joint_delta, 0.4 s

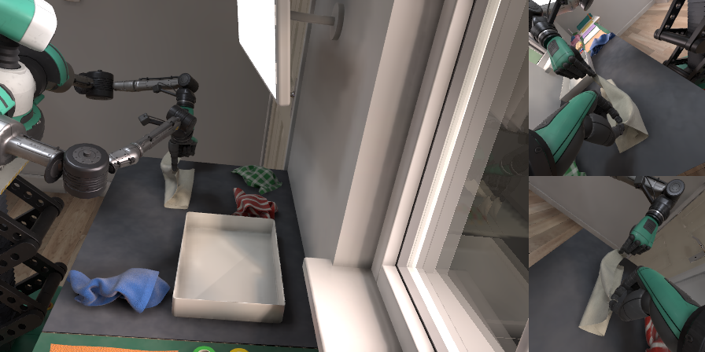R joints 89 20 -76 84 96 -65 -28, 507 87 120, -4 2 -100, 4 100 1, 0, tips 15 39 124, 17 53 125, 7 45 64, -11 43 57, -22 41 52. L joints 54 58 -33 92 102 -92 -68, 491 276 94, -1 0 -100, 4 100 0, 0, tips 16 -40 122, 17 -54 123, 6 -45 63, -10 -43 56, -22 -41 51. Torso joints 185. Base. Camera 620 -1323 808, 10 89 -44, 99 -5 13

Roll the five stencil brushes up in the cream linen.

R498479504449510489469500t501507498i501494498m500500499r500500500l500500500 L520476490462484493490500t501489496i501510496m500500500r500500500l501501500 B500500500
